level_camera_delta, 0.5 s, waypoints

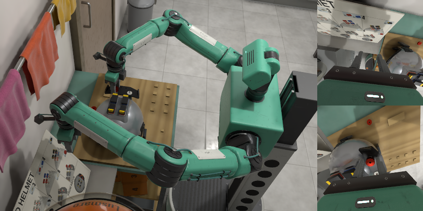R -87 1098 1034, 1 100 -1, 32 0 95, 36. L -215 1037 689, 0 100 0, 11 0 99, 45. Base. Camera 1350, 7 75 65, 100 -10 0

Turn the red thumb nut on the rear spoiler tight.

R500501500500429501480 L500500500500500499500 B500500500
